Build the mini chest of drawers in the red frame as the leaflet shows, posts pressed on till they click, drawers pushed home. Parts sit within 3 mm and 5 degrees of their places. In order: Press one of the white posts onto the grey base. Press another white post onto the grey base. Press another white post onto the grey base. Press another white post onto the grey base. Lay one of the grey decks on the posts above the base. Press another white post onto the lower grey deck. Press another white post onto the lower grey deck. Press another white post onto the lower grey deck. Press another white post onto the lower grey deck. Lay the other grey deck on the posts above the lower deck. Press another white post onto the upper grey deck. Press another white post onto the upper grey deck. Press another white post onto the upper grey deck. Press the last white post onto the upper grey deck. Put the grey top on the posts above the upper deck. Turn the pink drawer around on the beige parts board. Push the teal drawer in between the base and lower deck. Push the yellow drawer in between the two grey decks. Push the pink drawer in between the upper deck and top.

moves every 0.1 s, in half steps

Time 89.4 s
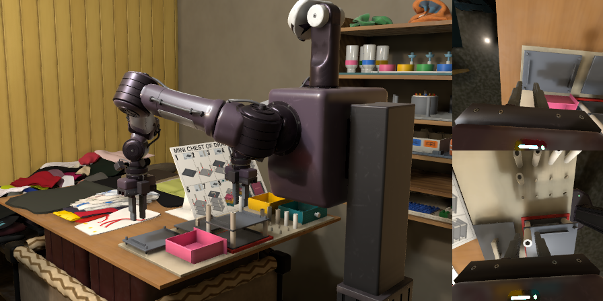C509 R513614636500600500569500428029e580516651 L433613593500600500572500569022e448515525

R505496501e499494498
R520492514e514488501
R537488532
R553490552
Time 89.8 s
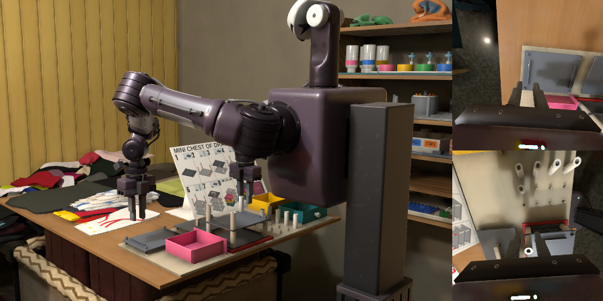C509 R518612641500600500570500428029e584514652 L433613593500600500572500569022e448514525

R565496569
R568508574
R563520570500502500500
R541534543
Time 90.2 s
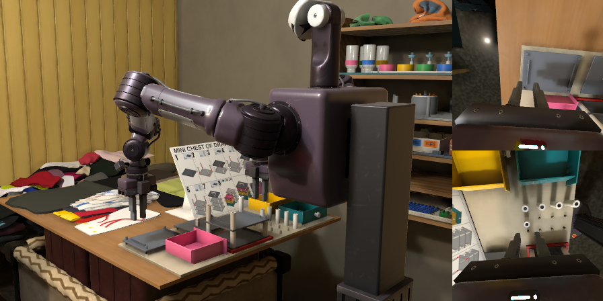C509 R532616657500600500569500427029e600516654 L433613594500600500572500569022e448514525

R519540517e495516503
R504526502e487504501
Re488502500
hold
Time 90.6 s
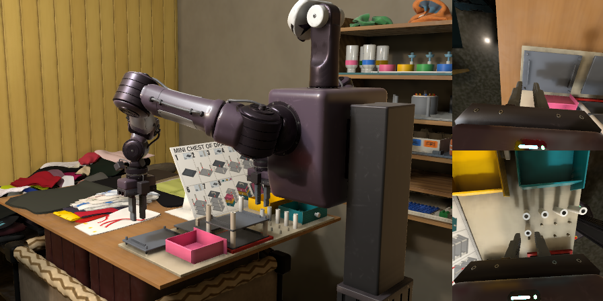C509 R533620658500600500569500428029e600518654 L433613593500600500572500569022e448515525

hold
hold
hold
R501522497
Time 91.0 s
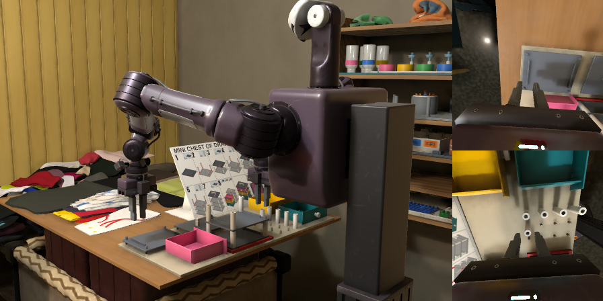C509 R533621658500600500569500427029e600518654 L433613593500600500572500569022e448515525

R501544495500498500500
R502548496
R501542497
R501524497
